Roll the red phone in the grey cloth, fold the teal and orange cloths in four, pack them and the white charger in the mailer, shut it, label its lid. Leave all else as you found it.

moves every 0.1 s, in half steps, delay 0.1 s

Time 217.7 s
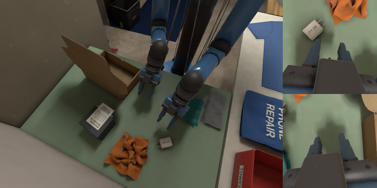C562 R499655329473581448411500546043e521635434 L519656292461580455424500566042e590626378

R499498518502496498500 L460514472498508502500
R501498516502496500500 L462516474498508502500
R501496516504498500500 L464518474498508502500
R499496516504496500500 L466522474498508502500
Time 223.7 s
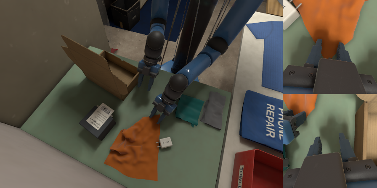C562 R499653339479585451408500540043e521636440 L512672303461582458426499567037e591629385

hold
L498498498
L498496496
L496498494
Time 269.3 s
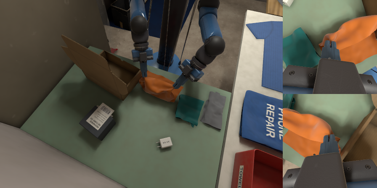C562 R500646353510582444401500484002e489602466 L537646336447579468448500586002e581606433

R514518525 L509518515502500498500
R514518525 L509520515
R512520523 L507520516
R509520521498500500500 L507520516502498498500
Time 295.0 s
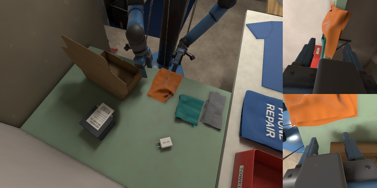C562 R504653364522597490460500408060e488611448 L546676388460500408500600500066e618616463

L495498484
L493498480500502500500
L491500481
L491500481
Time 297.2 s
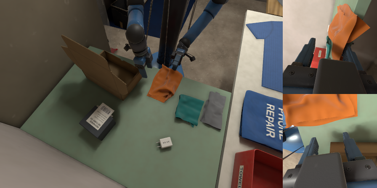C562 R504653364522597490460500408060e488611448 L543668379460500409499600500066e612616473

L500504500
L500504498500500500460
L500506498500500500464
L498506500
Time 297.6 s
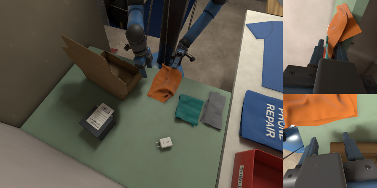C562 R504653364522597490460500408060e488611448 L543669379460500409500600500015e611617472

L498504500
L500504498
hold
hold
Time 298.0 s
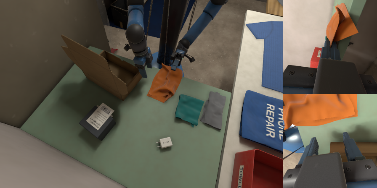C562 R504653364522597490460500408060e488611448 L542670379460500409500600500003e611617472

hold
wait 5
L500492498506498498500
L498482496514498493500
L497476492521500491500
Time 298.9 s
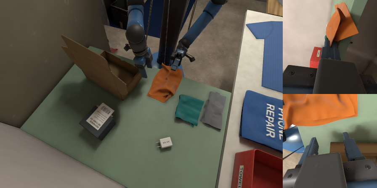C562 R504653364522597490460500408060e488611448 L542668378461506408502600505003e613616473

L497476492525500488500
L496478494523500488500
L496482494521500491500
L497486492520500493500
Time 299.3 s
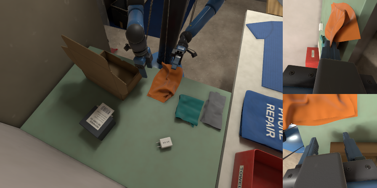C562 R504653364522597490460500408060e488611448 L542664376462525411510597523003e615613478

L497488492518500493500
L498488494517500491500
L498488494517500491500
L495490492519500491500
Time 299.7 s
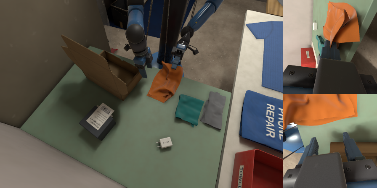C562 R504653364522597490460500408060e488611448 L541661375464538415515592535003e614613480

L495490490523500490500
L493488490527502488500
L491486489529502488500
L489486485529500488500
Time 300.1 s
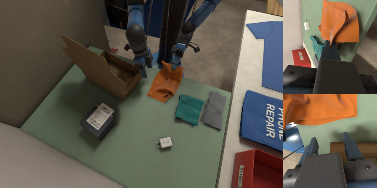C562 R504653364522597490460500408060e488611448 L540658372467556424522583552003e608615479

L491488483529500486500
L491488483529502486500
L491490481529500488500
L491490479527500488500
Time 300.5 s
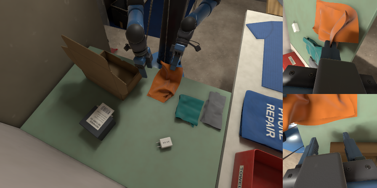C562 R504653364522597490460500408060e488611448 L538656369472572437529569566003e601619473

L491494479529500486500
L490496477529500486500
L490496475529500488500
L488496475529500488500
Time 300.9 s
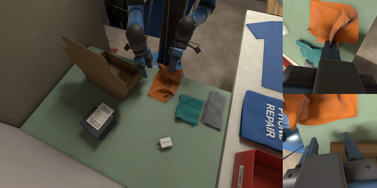C562 R504653364522597490460500408060e488611448 L536654364480586453535551579003e591623458

L488496473529500486500
L488496477525500488500
L491498483517500491500
L495500488510500495500
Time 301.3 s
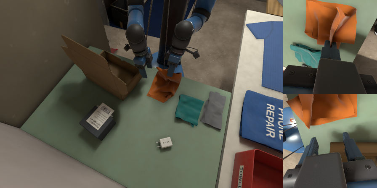C562 R504653364522597490460500408060e488611448 L533654358488595473538530587003e579624439

hold
L500498500502500500500
hold
hold
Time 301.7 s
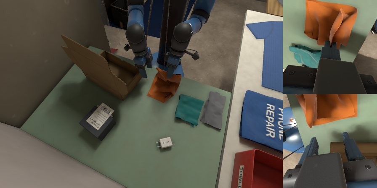C562 R504653364522597490460500408060e488611448 L533654357489596475539528588003e577623437

hold
hold
hold
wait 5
L497502492506500498500
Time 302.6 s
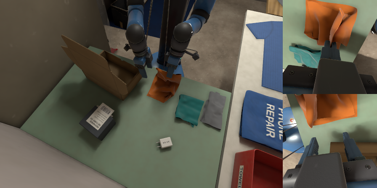C562 R504653364522597490460500408060e488611448 L533654357489596475539528588003e578623437

L493504482512500493500
L488506473517500491500
L484510469523500490500
L484512467525500488500
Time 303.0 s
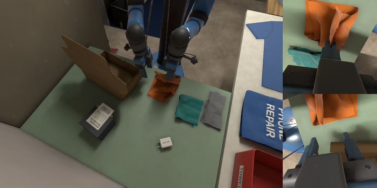C562 R504653364522597490460500408060e488611448 L531655353493599485540517590003e573622430

L486512467525500488500
L488514469519498491500
L486516471516498493500
L486522471514500495500
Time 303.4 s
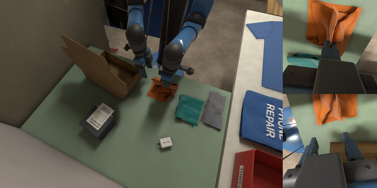C562 R504653364522597490460500408060e488611448 L527659345502600503540496592003e564614412

L488524471512500495500
L490520477510500495500
L493514484506500498500
L495506492
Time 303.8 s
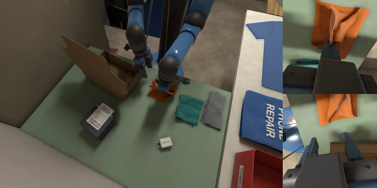C562 R504653364522597490460500408060e488611448 L525664340505599511540488591003e560610405

L500500498500500500500
hold
hold
L498504496
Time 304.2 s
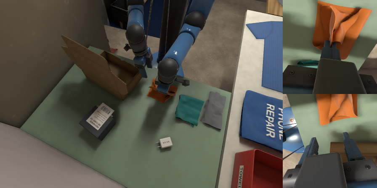C562 R504653364522597490460500408060e488611448 L525664339505599511540488591003e560609403

L495508492
L493514488502500500500
L493518486
L493518486502500498500
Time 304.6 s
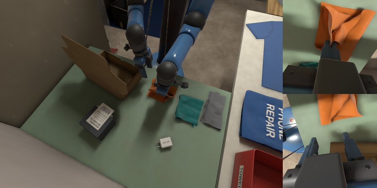C562 R504653364522597490460500408060e488611448 L524667337505599512540487591003e558606400

L495518488
L495516492
L498512494
hold
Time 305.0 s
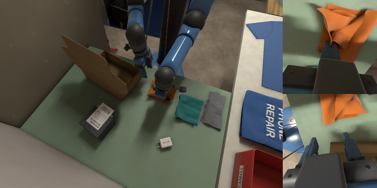C562 R504653364522597490460500408060e488611448 L523670335506599513539486591003e557604398

hold
L500500500
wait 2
L500500498500502502540
L498502494498502502540
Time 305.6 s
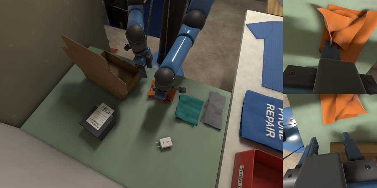C562 R504653364522597490460500408060e488611448 L523671335506599513539486591003e557604397

L495502486496500502540
L491500481494500502540
L491498479492500503533
L491500481492500505500
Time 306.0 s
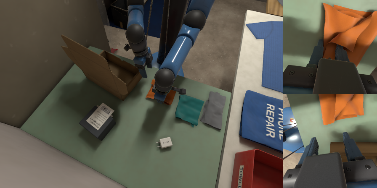C562 R504653364522597490460500408060e488611448 L522671332504599510540489591038e556603396

L491500481490500505500
L491498479488500505500
L491498479486500505500
L491496479486500507500
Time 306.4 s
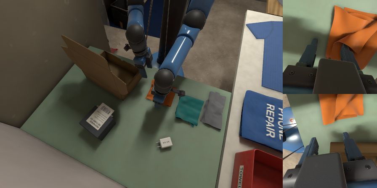C562 R504653364522597490460500408060e488611448 L520671327501600503540497591056e556602396

L491494485486500507500
L495488490486500505500
L498482496488500505500
L500480500492500505500
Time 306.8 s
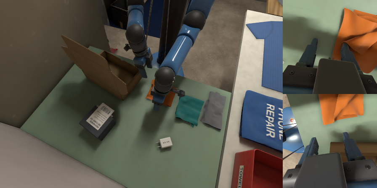C562 R504653364522597490460500408060e488611448 L518670323497600493540508591056e557605398

L502480502494500502500
L502480504496500502500
L502480504496500502500
L502480506
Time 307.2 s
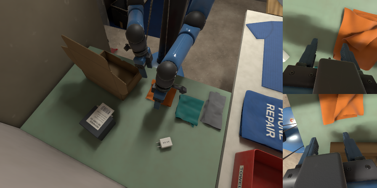C562 R504653364522597490460500408060e488611448 L518665324494599488540514591056e559608402

L503482510498500500500
L505482510496500500500
L505486508
L502492506498500502500
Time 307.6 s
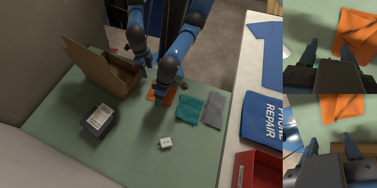C562 R504653364522597490460500408060e488611448 L519661326493599485540517590056e561610405

hold
L500498500
hold
hold
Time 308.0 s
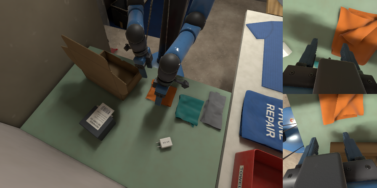C562 R504653364522597490460500408060e488611448 L519660326492598484540518590056e561610405

R504500496500504500460 L512494499500500500490
R507500492500510502460 L526488500502500498500
R511502485500514502460 L540486501
R515502479502516502500 L548484501502500498500
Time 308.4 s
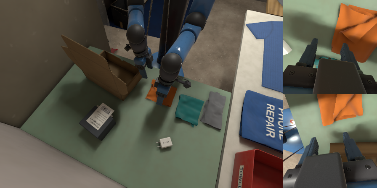C562 R505654363521597489455500410060e489611447 L523658326493599485540517590056e563611406

R519504477502518504500 L552486501504500498500
R521506477500518504500 L550488503
R520506475500518502500 L552492503502500498500
R522506473502518502460 L552496505504500498500
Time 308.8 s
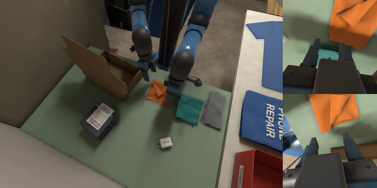C562 R508655358518598488445500416056e491608444 L533656326494599486540515590046e566612407

R528508468502518502460 L553500507
R532510466500518502473 L553500507504500498500
R534512464500518502500 L555502509
R536512464500520502500 L555504509504500498500
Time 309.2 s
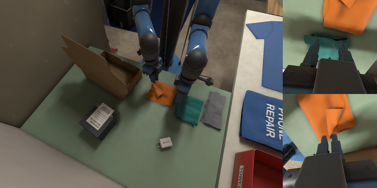C562 R515657350514598487433500426000e496602436 L546655328496599489540512591046e572615409

R534514464500520502500 L553504511
R530518466502518502500 L551504511504498498500
R526524472502516500500 L549508513
R519528479500514500500 L545510513504500498500
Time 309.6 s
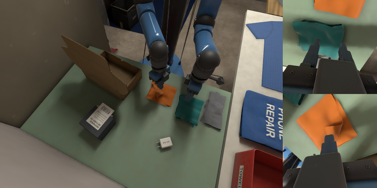C562 R522661342511599487423500436000e501592427 L557657330497600492540509591046e576616411

R513528485498508500500 L535512512
R507524492498504500500 L523512509
R502514498 L512506505
hold
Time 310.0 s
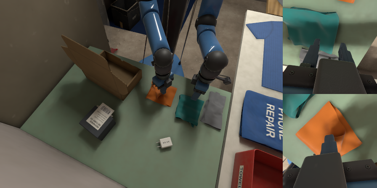C562 R525667340510598486419500441000e503586423 L564659332497600493540507591046e578617413

hold
hold
R500504500 L498504500
R500514500e500512498 L500514500e500514498
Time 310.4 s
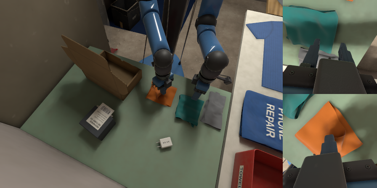C562 R525667340510598486419500441000e503586423 L564659332497600493540507591046e578617413

R500522500e500526500 L500522500e500524498
R500520502e500526502 L500520500502500500500e500522498
Re500510500 Le500510498
R500500500
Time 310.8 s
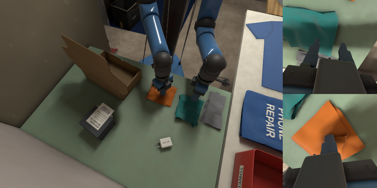C562 R525671340510598486419500441000e503590423 L564663332497600494540507591046e578621413

L500498502
hold
hold
R498502498500504500500
